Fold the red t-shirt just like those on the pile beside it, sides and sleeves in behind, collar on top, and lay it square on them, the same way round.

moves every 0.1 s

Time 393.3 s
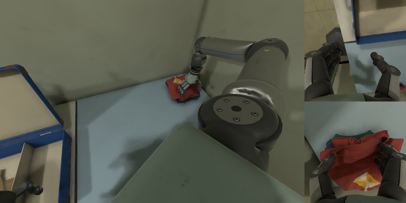C549 R559652407498600500405498468103t500440644i523562646m500560647r477559647e589554344 L412622251507600507482494598079t500550645i523453646m500453646r477453647e374523186 E451549

Rt500509502i500494501m500495501r500496501
Rt500512501i500493501m500493501r500494501
hold
Rt500505500m500497500
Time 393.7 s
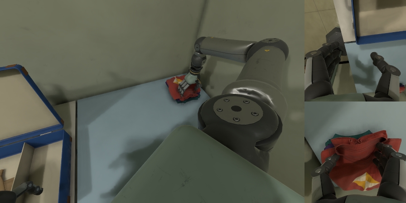C549 R559651407497600500405497468087t500450646i523558647m500556647r477555647e589554344 L412622251507600507482494598079t500550645i523453646m500453646r477453647e375523186 E451549

Rt500501500i500497500r500498500
Rt500498500
hold
Rt500498499
Rt500497499
R502501499i500499500
R503501499t500497500r500499500
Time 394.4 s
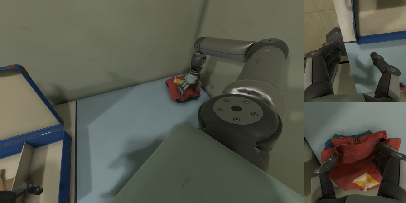C549 R559652407497600500405497468089t500448645i523558647m500555647r477555647e589554345 L412622251507600507482494598079t500550645i523453646m500453646r477453647e375523186 E451549

R504501499m500500499
R504501499t500497500m500500499r500499500
R504500500t500496500m500501500r500500501
R505500500t500495499r500500501
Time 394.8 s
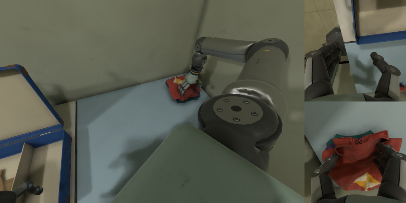C549 R560652407497600500405497468093t500446645i523558646m500557646r477557647e590554344 L412622251507600507482494598079t500550645i523453646m500453646r477453647e375523186 E451549

Ri500497500m500499500r500499500
R504501499i500496500m500498500
R504499499t500497500r500497500
R504496499i500496501m500498501
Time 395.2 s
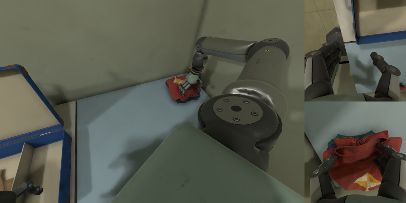C549 R561651407498600500405498468095t500443645i523557646m500556646r477557646e590554344 L412622251507600507482494598079t500550645i523453646m500453646r477453647e375523186 E451549

R503494499500499499500i500496501r500497501
R501491499t500498500m500499500
R500489499t500501500r500499500
R499488499501500500500i500501500m500501500r500501500
